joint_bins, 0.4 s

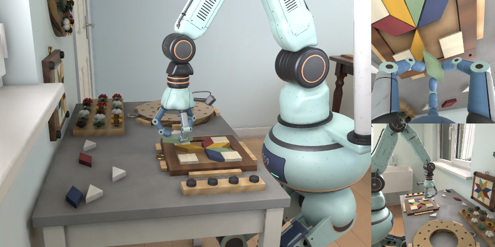R joints -3 10 127 -2 32 -30, 346 21 65, 0 0 -100, 82 57 0, 36, tips 0 -26 132, 24 13 133, -22 13 132. Torso joints 167. Base. Camera 597 993 443, -26 -91 -32, -96 27 1

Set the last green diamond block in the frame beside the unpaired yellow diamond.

120 126 151 121 106 100 38 128 128 128 129 129 129 127 128 129 128 128 128 128
